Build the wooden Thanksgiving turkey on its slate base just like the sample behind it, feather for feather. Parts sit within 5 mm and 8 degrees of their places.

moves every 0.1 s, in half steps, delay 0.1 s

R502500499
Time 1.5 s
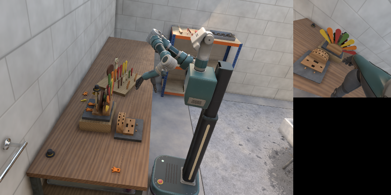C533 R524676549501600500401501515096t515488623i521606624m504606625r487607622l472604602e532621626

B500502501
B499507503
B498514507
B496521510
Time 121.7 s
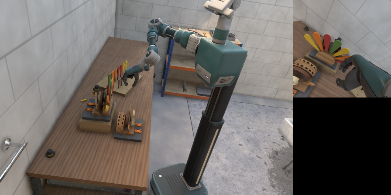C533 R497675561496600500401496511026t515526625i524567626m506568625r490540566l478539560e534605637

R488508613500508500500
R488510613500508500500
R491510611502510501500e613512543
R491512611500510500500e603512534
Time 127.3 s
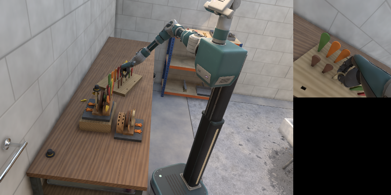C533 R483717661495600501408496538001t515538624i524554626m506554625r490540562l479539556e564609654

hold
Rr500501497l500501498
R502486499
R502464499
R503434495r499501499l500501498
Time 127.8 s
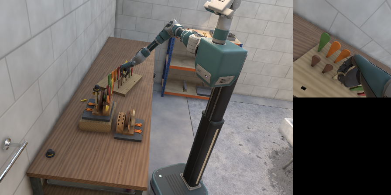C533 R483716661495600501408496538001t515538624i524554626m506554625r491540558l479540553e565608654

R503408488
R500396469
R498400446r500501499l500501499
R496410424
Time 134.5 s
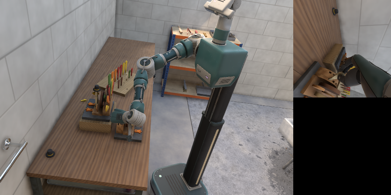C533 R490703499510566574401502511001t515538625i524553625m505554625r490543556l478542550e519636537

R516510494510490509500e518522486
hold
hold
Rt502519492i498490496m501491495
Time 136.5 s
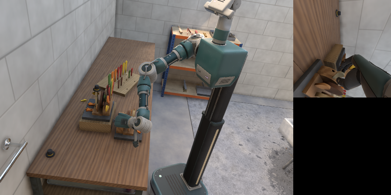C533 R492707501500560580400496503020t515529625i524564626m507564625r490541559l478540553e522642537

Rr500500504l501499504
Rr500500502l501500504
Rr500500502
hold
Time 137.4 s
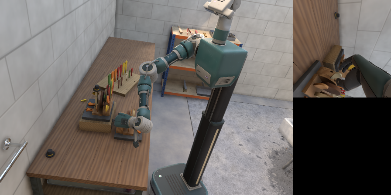C533 R493703497500561580400496503026t515526625i524567626m507567625r490541566l479539559e523640534

R533426548481506501500e439392548
R536442590479508501500e437408587
R531456616475510500500e442414609
R527464621473512501500e454420618
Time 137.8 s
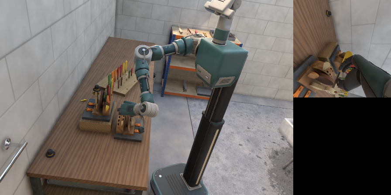C533 R499691508502571571400495507026t515526625i524567626m507568625r490541566l479539559e512620541

R521470622470514502500e466440634
R519476623468514504500e479458648
R514480624466512503500
R510484625465512505500
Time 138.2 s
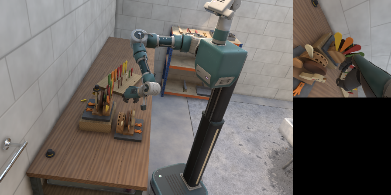C533 R502686532505584554401495516026t515526625i524567626m507568625r490541566l479539559e505608567

R506486624467514506500
R502492623467514508500e551482679
R498494622469512508500e574486677
R496498621469510508500
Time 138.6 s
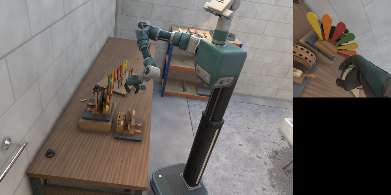C533 R502684556504595531403496526026t515526625i524567626m507568625r490541566l479539559e510604602

R495504619471510509500
R489502619473510509500
R483506618477510510500
R478508618479508509500
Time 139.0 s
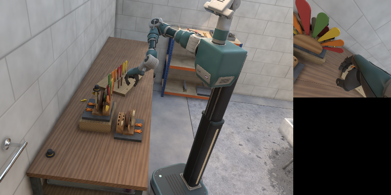C533 R500685579501599511406497533026t515526625i524567626m507568625r490541566l479539559e533604637

R475512617486506507500e645516576
R471514616490504506500e617504550
R466520611
R462522610
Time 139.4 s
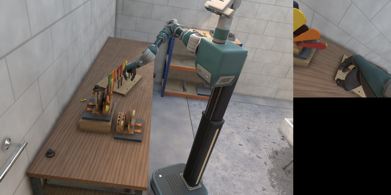C533 R494688602497600501407497537026t515526625i524567626m507568625r490541566l479539559e561607653

R457524604
R455530604
R451536599
R448542592
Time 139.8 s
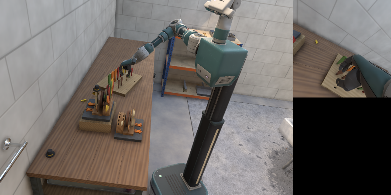C533 R484694623497600501407497537026t515526625i524567626m507568625r490541566l479539559e570607656

R454546572
R465548553
R481542526
R494532509
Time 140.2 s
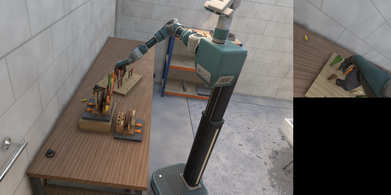C533 R475703637496600501407496537026t515526625i524567626m507568625r490541566l479539559e564607654

R502518499
hold
hold
R502498499
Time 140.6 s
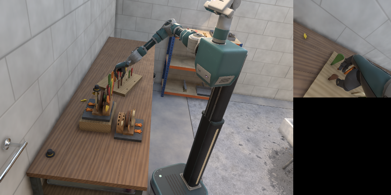C533 R475707638496600501407496537026t515526625i524567626m507568625r490541566l479539559e560607653

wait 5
R501498498
hold
hold
hold
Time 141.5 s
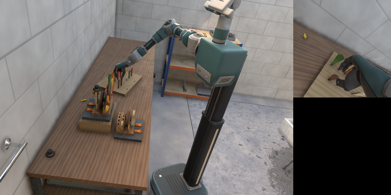C533 R475707638496600501407496537026t515526625i524567626m507568625r490541566l479539559e560607653

R502522499
R501546498t500503500i500498500m500497500
R501552498t500506499m500498500r500500499
R499538498t500502500m500498500r500499500
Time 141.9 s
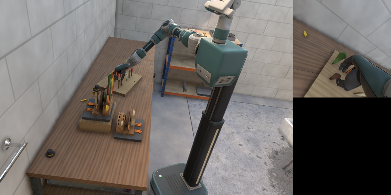C533 R474713638496600501407496537024t515527625i524566626m507566625r490541566l479539559e556608651

R502520501
hold
hold
R502498499t500503500i500497500m500497500r500501500
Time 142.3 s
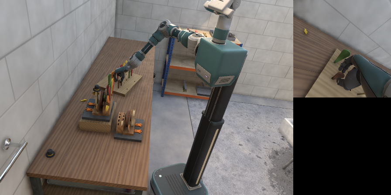C533 R474717638496600501407496537021t515529625i524565626m507565625r490540566l479539559e552609649

Rt500506500i500494500m500495500
Ri500494500m500495500
Rt500506500i500494500m500495500
Rt500505500i500494500m500495500
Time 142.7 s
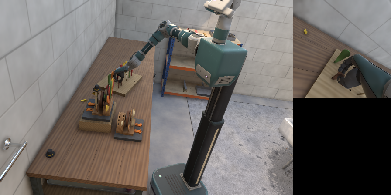C533 R474717638496600501407496537009t515535625i524559626m507560625r490540566l479539559e552609649

Rt500505500i500494500m500495500
Rt500505500i500493500m500495500
Rt500501499i500499499m500494500
Rt501509497i499495498m499497498r500500499
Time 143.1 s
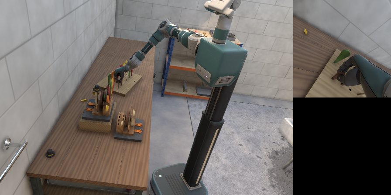C533 R474717638496600501407496537003t515537626i524554627m507555626r490540566l479539559e552609649

Rt502517494i498493497m499495497r500500497l500500498
Rt502523491i498490496m499494495
Rt502521492m500492496r500500497l501500497
Ri497489495m500491495r500500497
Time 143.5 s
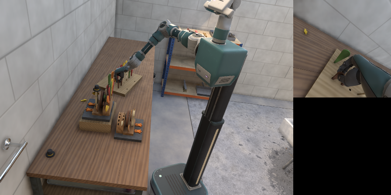C533 R474717638496600501407496537001t515539625i525554626m506555625r490540564l479539558e552609649

Ri497489496m499491496l501501498
Rr500500497l500500498
hold
R502486499r499500497l500500498
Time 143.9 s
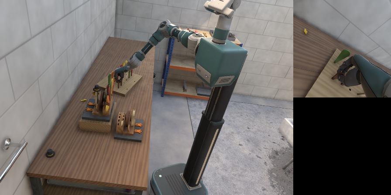C533 R474717638496600501407496537001t515538625i525554626m506555625r491540560l479540555e552609649

R502464499
R503434497r500501498l500501498
R503410490
R501400473501498498500
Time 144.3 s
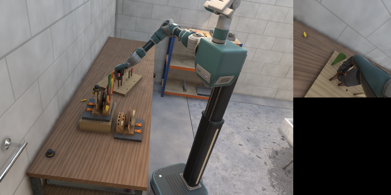C533 R474708638496600501407496537001t515538625i525553626m506555625r490541558l479540553e557608651

R501402451503496495500t503520492r499501499l500501499
R500412430504496493500
R500418417506496491500
R499424411506494491500r500501499l500501499
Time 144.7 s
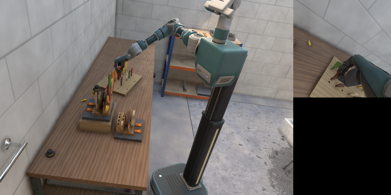C533 R474689628499600503407498535001t515538625i525553626m506555625r490542557l478541552e564606654

R500428407507492489500
R503434405507494489500
R501438403507494489500
R502440399509492490500
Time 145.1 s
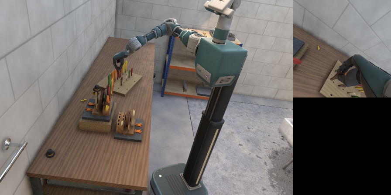C533 R475675609506599508405503531001t515538625i525553626m506555625r490542556l478542551e558606652

R501444397509492488500
R501448395509492488500
R502454393509494488500
R504456391509492490500
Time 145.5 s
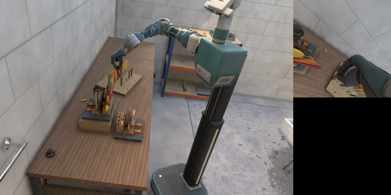C533 R475665589513598515404509526001t515538625i525553626m506555625r490542556l478542551e543605644

R505460389509492490500
R505466389509494490500e420484420
R505472388509494490500t504520492i496489495m500491495r500501500e421480408
R505478388508494492500
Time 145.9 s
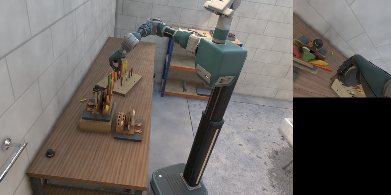C533 R476657568519596522403514522001t515538625i525553626m506555625r490542556l478542551e526603630

R508482386508494492500
R508490386508496494500
R510498385505496495500
R512508385503496497500e460496396
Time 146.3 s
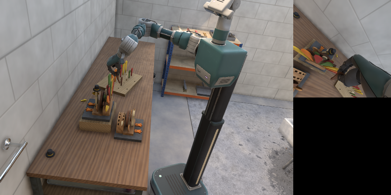C533 R477654545523593529404517520001t515538625i523554626m507554625r490543556l478542551e513600610

R514516388
R513526392
R517542397500500500500
R519556406
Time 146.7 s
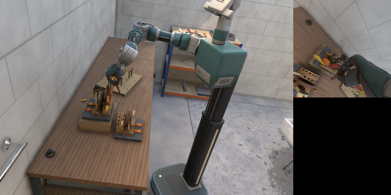C533 R479658523524592530404519518001t515538625i523554626m507554625r490543556l478542551e506601589

R524570417
R528584435e499540435
R530596456
R530594479
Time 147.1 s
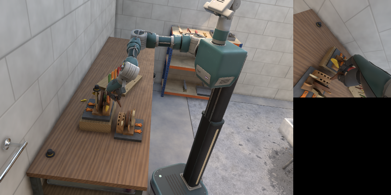C533 R483673508524592530404519519001t515538625i523554626m507554625r490543556l478542551e505608572

R528584497
R523564508
R516544509
R511524507
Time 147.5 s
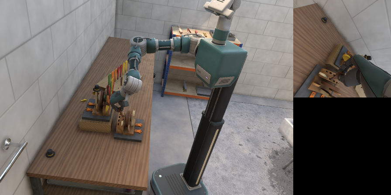C533 R488690508524592530404519519001t515538625i523554626m507554625r490543556l478542551e506618569

hold
R504502499
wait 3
R499504504
R495510509500502500500
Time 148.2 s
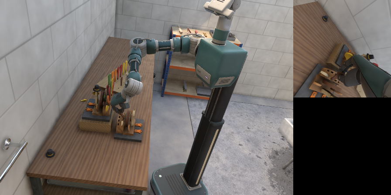C533 R489691508523592530403519519001t515538625i523554626m507554625r490543556l478542551e506619569

R497514510
R500510506
R503506503
R503504503500500500500
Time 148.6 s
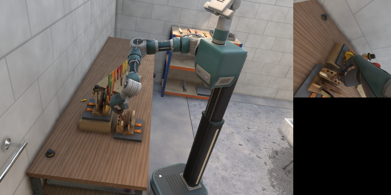C533 R488694510524592530404519519001t515538625i523554626m507554625r490543556l478542551e506620571

R499502502
R495502503
R499498504500496508500
R509494505502490515500e499492504
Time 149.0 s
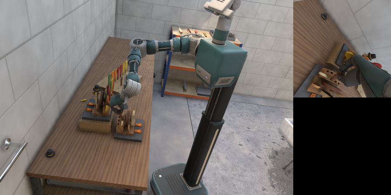C533 R487694511524592530404519519001t515538625i523554626m507554625r490543556l478542551e506621571

R519496499509488519500e499492487
R523500492516488517500e501496467
R524506482521488516500e503502449
R522510479523488514500
